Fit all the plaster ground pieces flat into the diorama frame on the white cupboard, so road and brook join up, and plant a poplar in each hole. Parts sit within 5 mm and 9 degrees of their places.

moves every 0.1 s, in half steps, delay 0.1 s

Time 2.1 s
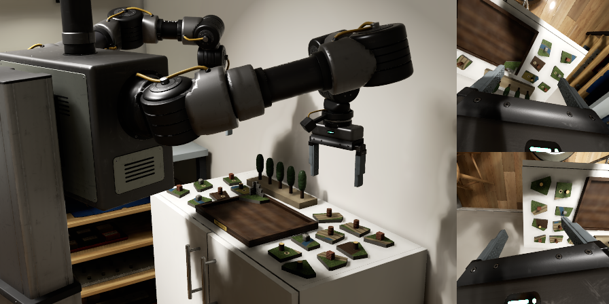C517 R559619582500600500429500570110e568541523 L488617691500600500429500570110e428539687

hold
B497500504
B490500515
B480499531
R494496499 L491496500 B470499546
B463498557
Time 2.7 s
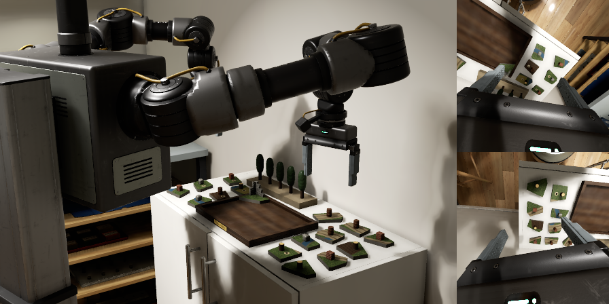C517 R554620586499600500425500566110e566541527 L476617691499600500425500566110e420539685

R491494500 B456497566
L496498498 B453497573
B450497574
R501500498 L499498497 B452497573
B454497570
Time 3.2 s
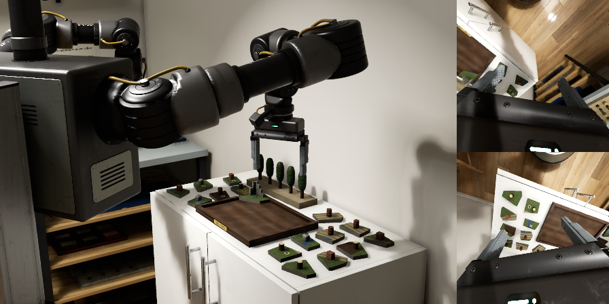C517 R525619600500600500411500545110e553541545 L423617682500600500411500545110e373539664

B460497561
B467498549
R504502500 L506502501 B476499535
L510502503 B485499520
R508504502
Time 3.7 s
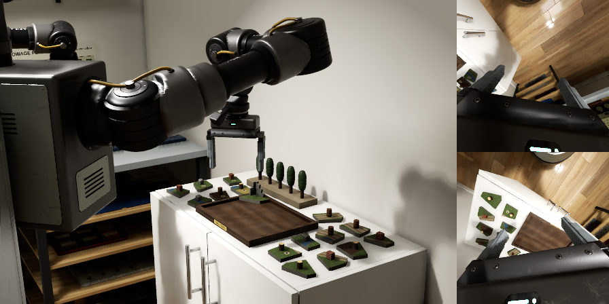C517 R502619606500600500404500527110e539541559 L387616667500600500404500527110e337539637

R506504501 L507502504
hold
hold
L496498498
hold
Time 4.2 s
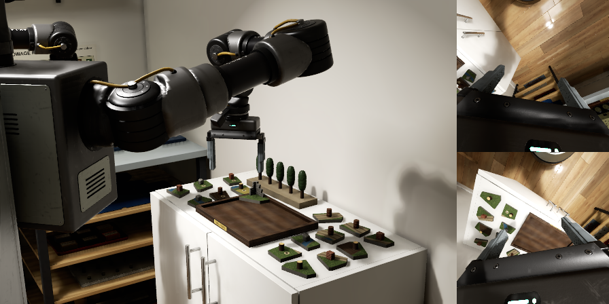C517 R503620606500600500404500527110e538541558 L387617667500600500404500527110e337539635

hold
hold
hold
B504500500
B512500500
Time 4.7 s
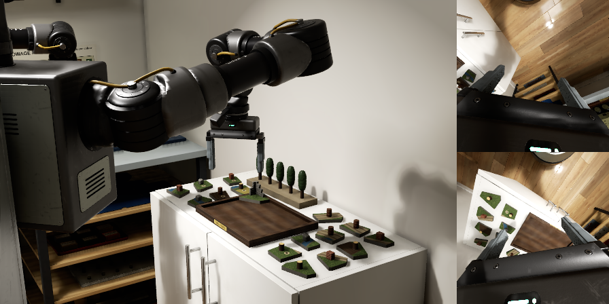C517 R503620606500600500404500527110e538541558 L387617667500600500404500527110e336539635

B522500502
B532500504
B541500506
B550501506
B557501506
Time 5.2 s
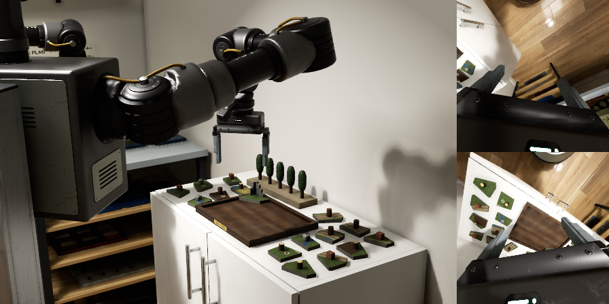C517 R507619620500600500404500527110e542541571 L391616681500600500404500527110e340539647

B562501505
B566501504
B569501504
B570501503
B569500502
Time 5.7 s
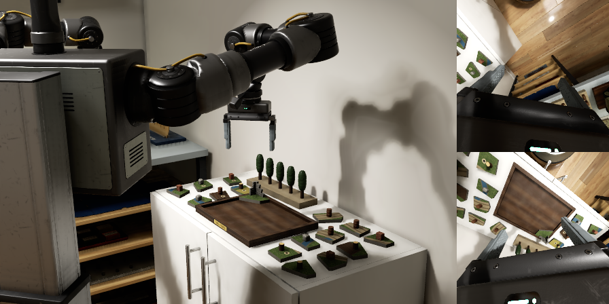C517 R513619655500600500403500525110e549541605 L397616714500600500403500525110e346539678

B566500502
B563500503
B556501504
B550500502
B541500501
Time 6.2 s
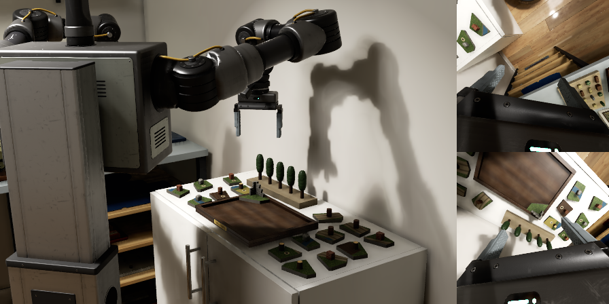C517 R520620689500600500403500524110e557541639 L403617746500600500403500524110e353539710

B533500501
B523500502
B513500500
B504500497
B500500489
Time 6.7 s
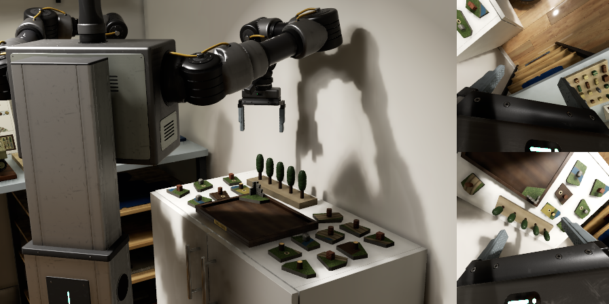C517 R523620702500600500403500524110e560541655 L405617759500600500403500524110e356539725

B499500477
R504500497 B499500465
L506500501 B499500454
L506500501 B500500444
R502500496 B500500436
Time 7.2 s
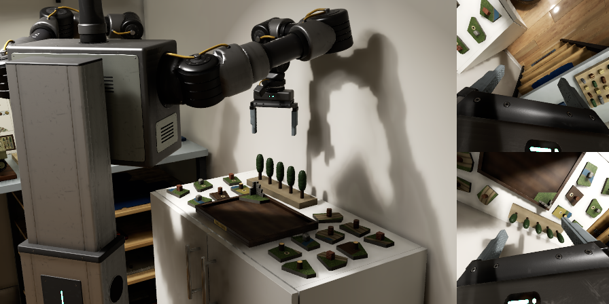C517 R532619691500600500405500532110e565541641 L420617758500600500405500532110e368539729

B500500429
B500500424
L502500496 B500500421
R501500498 B500500418
B500500418
